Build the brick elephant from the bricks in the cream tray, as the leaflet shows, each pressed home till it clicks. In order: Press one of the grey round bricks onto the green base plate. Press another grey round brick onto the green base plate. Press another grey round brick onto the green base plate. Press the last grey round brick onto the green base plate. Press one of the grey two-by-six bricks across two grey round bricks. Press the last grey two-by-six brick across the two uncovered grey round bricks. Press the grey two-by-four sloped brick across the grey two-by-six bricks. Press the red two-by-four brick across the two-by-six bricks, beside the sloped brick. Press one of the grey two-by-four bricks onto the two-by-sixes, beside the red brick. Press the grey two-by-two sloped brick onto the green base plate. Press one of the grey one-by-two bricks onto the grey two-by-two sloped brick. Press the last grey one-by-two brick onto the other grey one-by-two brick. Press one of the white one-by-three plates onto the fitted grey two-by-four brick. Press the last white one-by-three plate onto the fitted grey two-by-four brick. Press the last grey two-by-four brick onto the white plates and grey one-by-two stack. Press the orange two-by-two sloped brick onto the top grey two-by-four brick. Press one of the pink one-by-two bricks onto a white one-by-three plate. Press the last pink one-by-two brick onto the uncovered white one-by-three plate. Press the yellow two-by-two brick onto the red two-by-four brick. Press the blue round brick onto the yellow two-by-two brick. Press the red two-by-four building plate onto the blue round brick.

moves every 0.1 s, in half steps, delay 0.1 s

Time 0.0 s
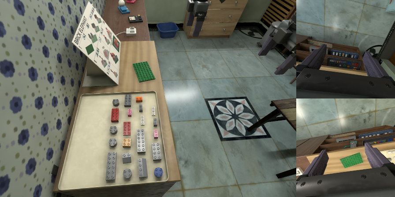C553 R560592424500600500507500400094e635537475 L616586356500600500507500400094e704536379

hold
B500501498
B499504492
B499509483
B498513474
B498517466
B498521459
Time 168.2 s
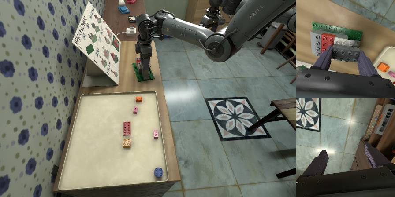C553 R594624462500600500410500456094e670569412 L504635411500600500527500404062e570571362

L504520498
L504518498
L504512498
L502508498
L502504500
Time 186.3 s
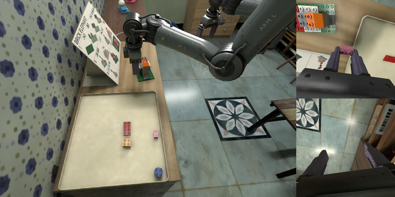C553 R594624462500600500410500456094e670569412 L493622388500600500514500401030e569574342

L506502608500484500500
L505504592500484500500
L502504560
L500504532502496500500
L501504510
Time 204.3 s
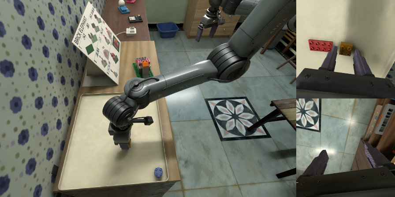C553 R594624462500600500410500456094e670569412 L486647307500600500499500400042e566573340

L500522500
L500512500
hold
L500502500
hold
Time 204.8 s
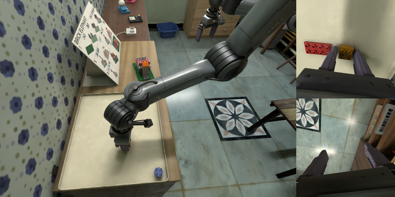C553 R594624462500600500410500456094e670569412 L486650307500600500499500400042e565573341

hold
L500500500500500500460
L500500500500500500460
L500500500500500500460
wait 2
L500500500500500500466
hold
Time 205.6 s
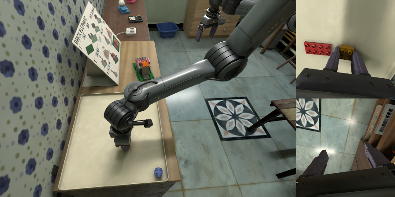C553 R594624462500600500410500456094e670569412 L486650307500600500499500400031e565573341

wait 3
L500484502
L500466506500502500500
L504454522500508500500
L505452546500516500500
L510458583500526500500
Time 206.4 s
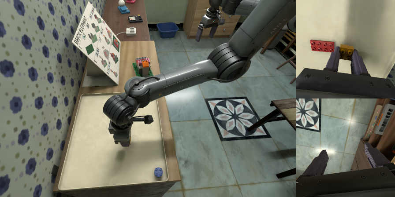C553 R594624462500600500410500456094e670569412 L486644309500600500496500400030e568573340

L514466609500534500500
L517470623500538500500
L515470627502540500500
L513468627502540498500
L515468627502540498500
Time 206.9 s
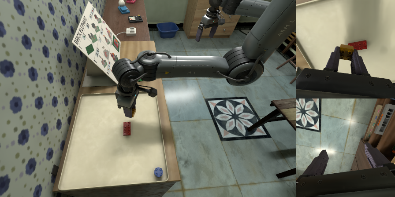C553 R595624462500600500410500456094e670569413 L490634338500600500466499406030e578575339

L515468625500540500500
L515468627500540500500
L513468627502540500500e471496512
L513468627502540500500
L513478627502540500500
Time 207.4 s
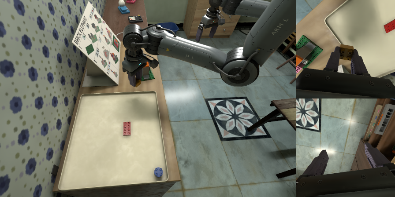C553 R595624462500600500410500456094e670569412 L494625373500600500433500426030e575575338

L515490627500540500500
L515498627500540500500
L513500625502540500500
L512502617502538500500
L513504603502532500500
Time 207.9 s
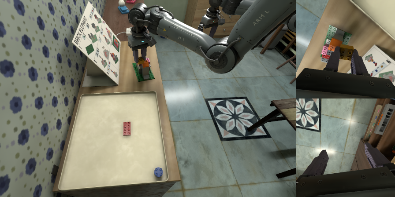C553 R594624462500600500410500456094e671569412 L498622408500600499410500456030e567572352

L509504568502522500500
L505504536500510500500
L501502512500504500500
hold
hold
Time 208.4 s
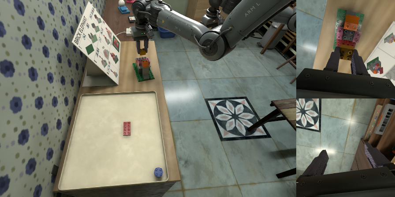C553 R594624462500600500410500456094e670569412 L500623424500600500404500473030e564570362

hold
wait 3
L500506500
L500512500
L500526500
L500536500
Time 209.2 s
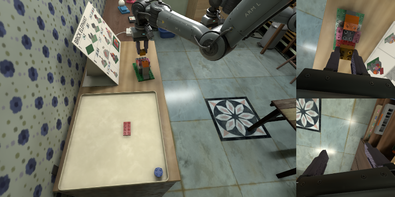C553 R594624462500600500410500456094e670569412 L500624424500600500404500473030e565570362

L502536500
L500530500
L500522498
L500514496
L502510496
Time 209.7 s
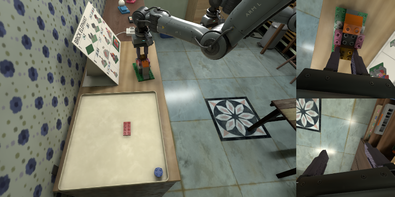C553 R594624462500600500410500456094e670569412 L500633424500600500404500473030e566570364

L502508500
L500506500
L500504500
L500504500
hold
hold
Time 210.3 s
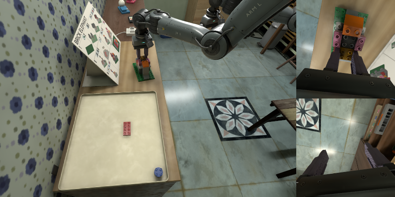C553 R594624462500600500410500456094e670569412 L501635424500600500404500473030e566570364

L500510500
L502516498
L502516498
L502514498
L502510498
L502506498
L500504500
L500502500
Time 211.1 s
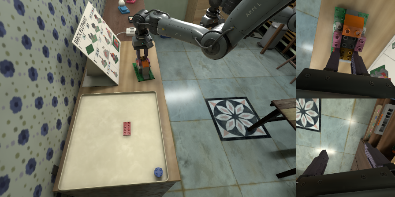C553 R594624462500600500410500456094e670569412 L501635424500600500404500473030e566570364

hold
hold
L500502500500498500510
hold
hold
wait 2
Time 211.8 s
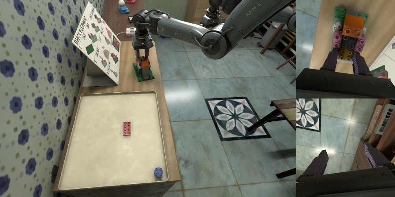C553 R594624462500600500410500456094e670569412 L501636424500600500404500472040e566570364

hold
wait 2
L500484500
L502466496
L503450482500502500500
L503444464
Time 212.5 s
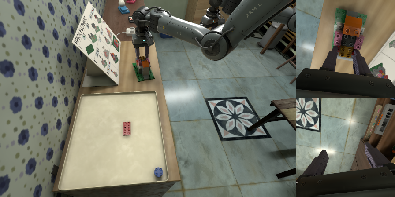C553 R594624462500600500410500456094e670569412 L501631423500600500404500472040e566570363

L507462429500504500500
L513486399500506500500
L517500378500506500500
L517504372500506500500
L513512373498508500500
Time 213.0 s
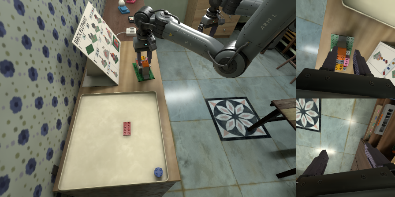C553 R595624462500600500410500456094e670569412 L504624395500600501403500478040e578575343

L513520373498508498500
L515522373500506498500
L517524372500506500500
L515524373498508500500
L515522371498508500500
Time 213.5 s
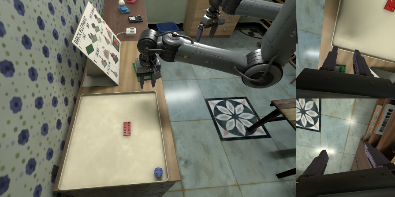C553 R595624462500600500410500456094e670569412 L508629363500600501401500484040e592576337

L513522373500506502500
L515522375500506500500
L515522373498506500500
L513522373498506500500
L513522373498506500500
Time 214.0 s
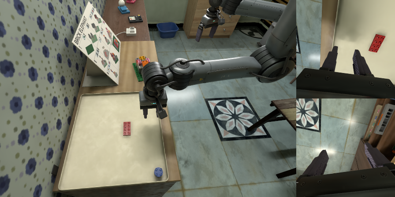C553 R594624462500600500410500456094e670569412 L512635327500600500400500490040e601575342

L513522373500506500500
L513522371500506500500
L513522373498508500500
L513520381498506500500
L513518397498504500500
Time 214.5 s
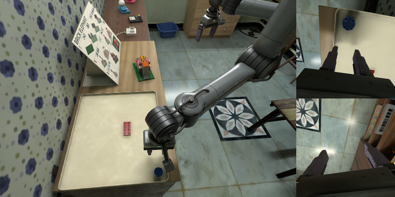C553 R594624462500600500410500456094e670569412 L516642289500600500400500497040e589576341

L507512431498504500500
L503506464
L501502488
L502500498500500500500
hold
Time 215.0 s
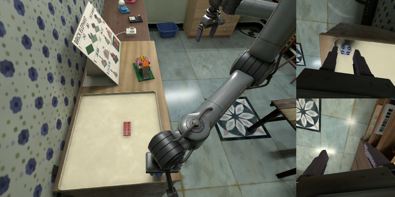C553 R594624462500600500410500456094e670569412 L517644279500600500400500499040e586576337

hold
hold
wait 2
L498508500
L498516500500502500500
L498524500e494500502
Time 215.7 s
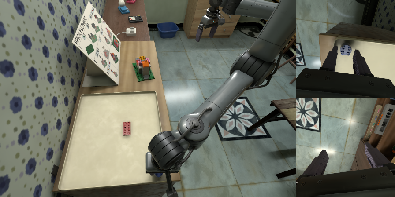C553 R594624462500600500410500456094e670569412 L517645280500600500400500500040e586576337

L500528500e494500502
L498522502
L500512498
L500506500
hold
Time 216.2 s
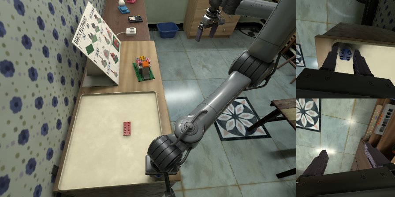C553 R594624462500600500410500456094e670569412 L517650279500600500400500500040e585576337

hold
hold
L500500500500500500460
L500500500
hold
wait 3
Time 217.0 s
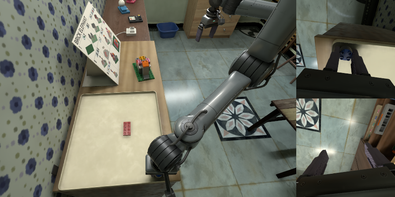C553 R594624462500600500410500456094e670569412 L517650280500600500400500500030e585576337

hold
hold
L500484500
L498468504
L498458522
L495454546500498500500
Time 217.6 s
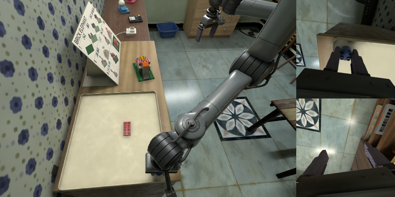C553 R594624462500600500410500456094e670569412 L517646280500600500400500500030e585576337

L492464581500496500500
L488474607500494500500
L487478621502494500500
L487478625502494500500
L485478625500492500500
